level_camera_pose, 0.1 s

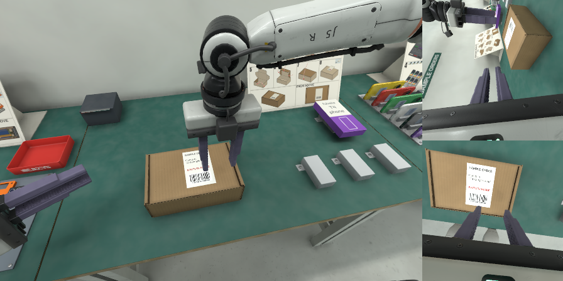R 18 361 259, 0 100 0, 98 0 21, 54. L -267 336 207, 72 13 68, 4 97 -23, 14. Base. Camera 518, 0 74 67, 100 0 0
R504590315500600500598500521054 L433584302572513568504597477014 B500500500

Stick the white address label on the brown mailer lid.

R516585318500600500598500521084 L431581301572513568505597477054
